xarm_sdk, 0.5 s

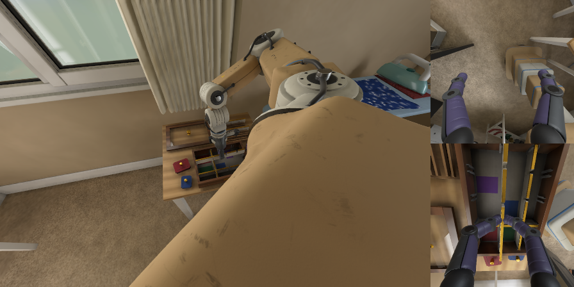R 225 -380 80, -8 -1 -100, -72 70 5, 0, tips 0 -8 145, 0 8 146. L 330 290 320, 0 0 -100, 0 -100 0, 126, tips 0 75 146, 0 -74 147. Base. Head -58 54. Camera 56 -63 655, 31 -50 -81, -85 -53 0
right.set_servo_cartesian([225.1, -379.6, 80.5, 177.0, -3.8, -134.0])
right.set_gripper_position(0)
right.move_thumb(0.0, -7.6, 145.3)
right.move_index(0.0, 7.6, 145.9)
left.set_servo_cartesian([329.6, 290.1, 320.3, -180.0, 0.1, 0.1])
left.set_gripper_position(850)
left.move_thumb(0.0, 74.6, 146.0)
left.move_index(0.0, -74.0, 146.6)
base.move(0.0, 0.0, 0.0)
head.move(-58.0, 53.7)

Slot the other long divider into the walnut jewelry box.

right.set_servo_cartesian([223.8, -381.2, 70.8, 177.1, 0.2, -134.0])
right.move_thumb(0.0, 12.8, 133.8)
right.move_index(0.0, -22.5, 126.7)
left.set_servo_cartesian([329.5, 289.7, 320.4, -180.0, 0.1, 0.1])
head.move(-57.9, 53.7)
